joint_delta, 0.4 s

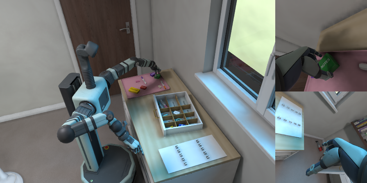R joints 160 64 38 129 72 7 -20, 441 -330 992, 1 0 -100, 97 -25 1, 61, tips 13 -11 103, 12 90 104, 5 37 62, -8 34 55. L joints 103 58 -19 44 5 -19 18, 354 794 780, -1 0 -100, -20 -98 1, 40, tips 13 -3 105, 13 -75 106, 6 -36 62, -8 -34 55. Torso joints 670. Base. Camera 742 -1071 2025, -25 76 -60, 96 25 -9

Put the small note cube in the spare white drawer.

R500500500500500500500499t500500500i500500500m500500500r500501500 L460503524481492502511495t500496500i500503500m500500499r499500500 B500500500
